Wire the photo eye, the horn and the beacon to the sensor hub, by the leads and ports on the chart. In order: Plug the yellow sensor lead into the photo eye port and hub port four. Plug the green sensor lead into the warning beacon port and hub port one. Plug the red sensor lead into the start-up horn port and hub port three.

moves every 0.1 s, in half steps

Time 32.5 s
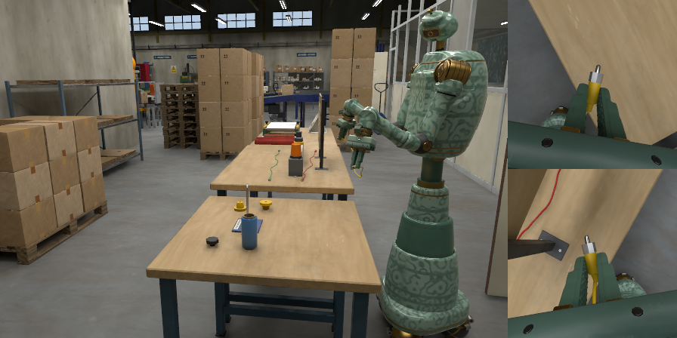C514 R632596818482594530585500552013e699576768 L603596631473593476434500575013e682576653

B500560500
B500560500
B500560500
B500560500
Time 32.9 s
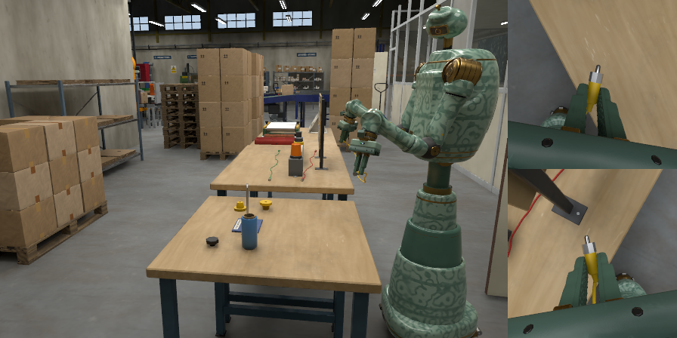C514 R627596789482594530585500552013e695576742 L599596603473593476434500575013e678576628

B499561500
B499561500
B500560500
B500560500
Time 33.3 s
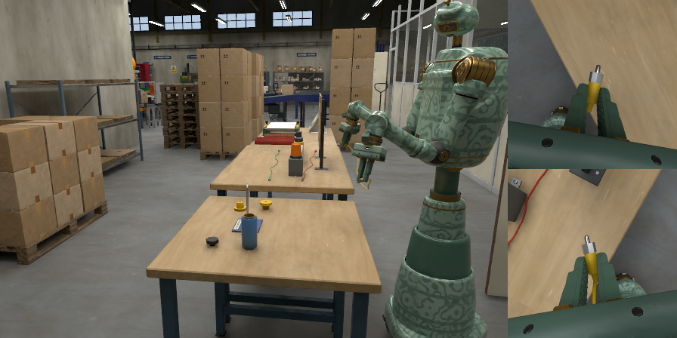C514 R624596763482594530585500552013e692576717 L595596577473593476434500575013e674576602

B499560500
B499560500
B500559500
B500559500
